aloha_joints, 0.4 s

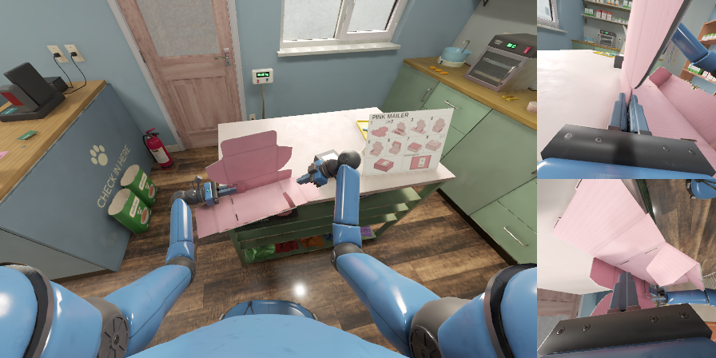R joints 7 26 96 42 -107 -71, 602 -138 956, 20 62 -75, -98 18 -11, 0. L joints 19 20 67 87 -92 87, 594 159 910, 29 -96 -4, -96 -29 1, 8. Torso joints 636. Base. Head 0 50. Camera 108 0 1558, 64 0 -77, 0 -100 0
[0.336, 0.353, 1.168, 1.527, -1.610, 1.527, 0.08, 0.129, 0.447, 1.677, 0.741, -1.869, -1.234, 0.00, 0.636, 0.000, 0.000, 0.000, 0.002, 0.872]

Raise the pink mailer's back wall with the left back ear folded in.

[0.336, 0.353, 1.173, 1.520, -1.611, 1.525, 0.06, 0.172, 0.628, 1.314, 0.766, -1.751, -1.022, 0.00, 0.636, 0.000, 0.000, 0.000, 0.003, 0.872]
